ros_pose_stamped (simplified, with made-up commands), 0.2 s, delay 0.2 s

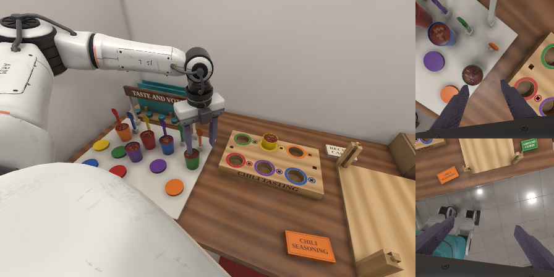R 299 -250 386, 0 0 -100, 0 -100 0, 128. L 421 352 119, 2 2 -100, 93 -37 1, 68. Base. Head 43 42. Camera 131 57 527, 54 50 -67, 68 -74 0
right_pose: {position: {x: 0.2990, y: -0.2501, z: 0.3864}, orientation: {x: -1.000, y: 0.000, z: 0.000, w: 0.001}}
right_gripper: {position: 0.1280}
left_pose: {position: {x: 0.4212, y: 0.3522, z: 0.1185}, orientation: {x: -0.828, y: -0.561, z: -0.011, w: 0.002}}
left_gripper: {position: 0.0676}
base: {forward: 0.0000, left: 0.0000, turn_left: 0.000}
head: {pan: 0.743, tilt: 0.740}

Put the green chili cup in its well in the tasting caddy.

right_pose: {position: {x: 0.2994, y: -0.2504, z: 0.3862}, orientation: {x: -1.000, y: 0.000, z: 0.000, w: 0.000}}
left_pose: {position: {x: 0.4053, y: 0.3828, z: 0.1120}, orientation: {x: -0.824, y: -0.567, z: 0.002, w: 0.001}}
